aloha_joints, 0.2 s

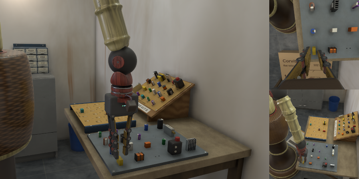R joints 58 32 45 84 0 18 -130, 309 -437 50, 0 0 -100, 95 -31 0, 23. Torso joints 413. Camera -152 -984 412, 67 71 -23, 73 -68 4
[1.005, 0.565, 0.793, 1.468, 0.004, 0.312, -2.263, 0.17, 0.413]

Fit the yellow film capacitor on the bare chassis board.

[1.005, 0.588, 0.798, 1.453, 0.004, 0.300, -2.264, 0.17, 0.413]
